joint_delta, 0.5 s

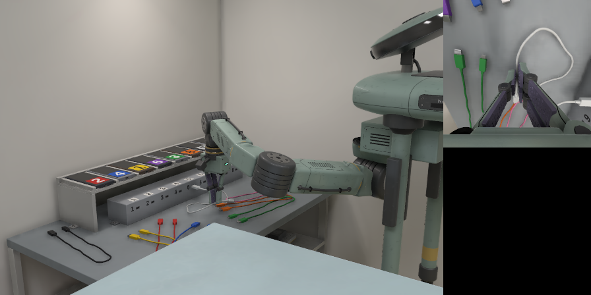R joints -79 99 77 104 -103 -100 57, 656 206 47, 0 0 -100, 100 9 0, 3. Torso joints 587. Base. Camera -376 1259 570, 67 -70 -23, -73 -69 -2

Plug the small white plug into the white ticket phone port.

R443474521454540505611497 B500500500
